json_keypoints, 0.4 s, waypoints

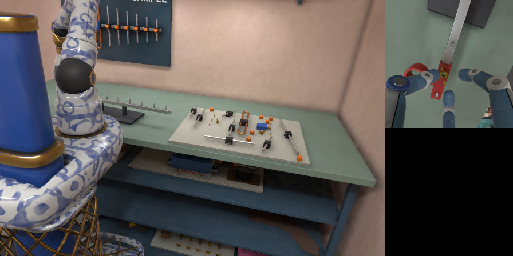R 418 315 116, -1 0 -100, -96 29 1, 34, tips 0 -24 147, 22 12 147, -22 12 147. Base. Camera -657 -536 500, 89 20 -41, 25 -97 6
{"arm": {"points": [420.0, 315.0, 235.9, 444.2, 306.8, 115.6, 392.7, 322.5, 116.3], "thumb": [0.0, -24.4, 146.7], "index": [22.0, 12.4, 146.9], "middle": [-21.6, 12.5, 146.8]}, "base": [0.0, 0.0, 0.000]}

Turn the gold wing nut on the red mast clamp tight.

{"arm": {"points": [419.1, 315.8, 228.6, 443.3, 307.5, 108.3, 391.8, 323.4, 109.0], "thumb": [0.0, -24.7, 146.8], "index": [22.1, 12.5, 146.8], "middle": [-22.4, 12.8, 147.1]}}
